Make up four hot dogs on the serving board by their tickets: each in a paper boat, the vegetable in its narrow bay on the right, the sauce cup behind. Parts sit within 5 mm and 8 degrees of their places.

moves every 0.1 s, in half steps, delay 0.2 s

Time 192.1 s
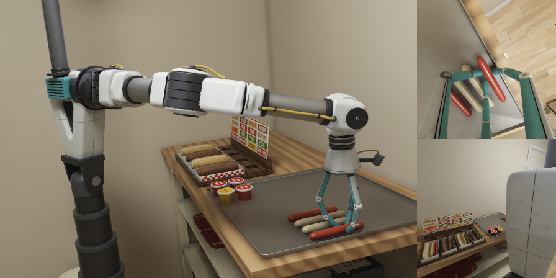C513 R572613496500600500430500428022t500483698i517510699m486506698e483519485

R496420500i490492496
R496432499
R497456501
Rm507501498
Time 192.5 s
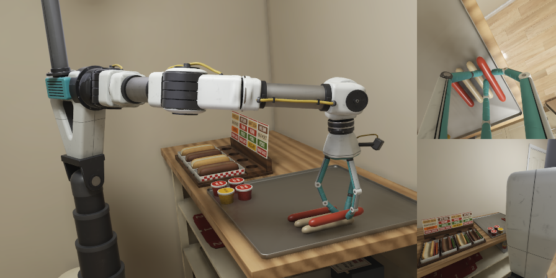C513 R571602496500600500430500428022t500484698i517510699m486507698e482518483

hold
Rt500505499i489494497m507497498
R496496500
R495494502
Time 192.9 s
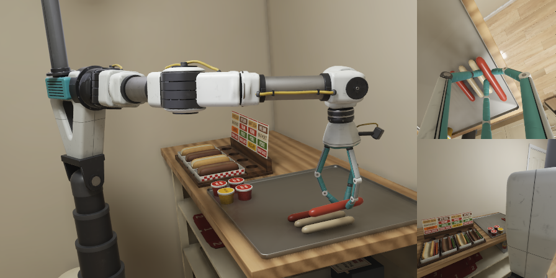C513 R571598496500600500430500428022t500484698i518510699m487507698e482518483

R489482513
R482468532
R466464560
R455468585501500498500e485504488
